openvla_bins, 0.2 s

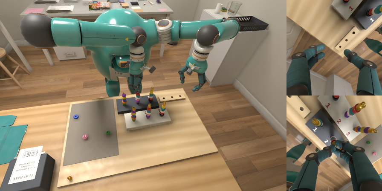R -29 -37 679, -3 78 63, -39 57 -72, 0, tips 0 -4 144, 12 10 147, -12 4 146. L 218 -54 675, -4 67 74, -76 -50 42, 50, tips 0 34 145, 12 -33 147, -12 -33 147. Base. Camera 622, 5 -67 -74

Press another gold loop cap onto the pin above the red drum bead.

128 123 122 128 128 128 0 128 128 128 128 128 128 128 128 128 128 128 128 128 128 128 100 128 128 128 128 128 128 128 128 128 128 128 128
